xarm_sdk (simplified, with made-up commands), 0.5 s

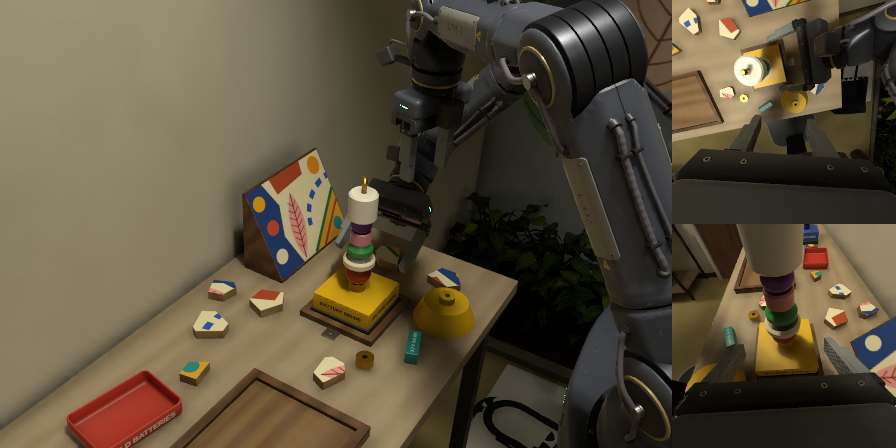R 538 -59 894, 3 83 -56, 100 -4 0, 110. L 462 -50 1082, 0 -1 -100, -35 -94 0, 62. Base. Camera 132 832 1566, 40 -74 -54, -87 -49 4
right.set_servo_cartesian([538.2, -58.6, 894.0, 179.7, -56.2, 88.2])
right.set_gripper_position(850)
left.set_servo_cartesian([461.9, -50.4, 1081.7, 179.8, -0.3, -20.4])
left.set_gripper_position(480)
base.move(0.0, 0.0, 0.0)

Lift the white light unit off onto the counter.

right.set_servo_cartesian([538.2, -58.7, 894.1, 179.8, -56.2, 88.2])
left.set_servo_cartesian([539.4, -16.1, 1062.3, 180.0, -0.4, -20.3])
